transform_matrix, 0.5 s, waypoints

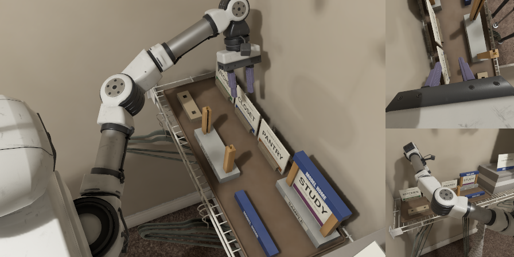R 753 215 1199, -6 -44 -89, -99 13 0, 42. Base. Camera 297 -309 1833, 32 56 -76, 87 -49 0
matrix: -0.113 -0.992 -0.059 0.753 -0.887 0.128 -0.443 0.215 0.447 0.002 -0.895 1.199; gripper: 0.042
base: 0.000 0.000 0.000

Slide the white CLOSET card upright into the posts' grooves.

matrix: -0.115 -0.992 -0.046 0.794 -0.920 0.124 -0.371 0.236 0.374 0.000 -0.928 1.175
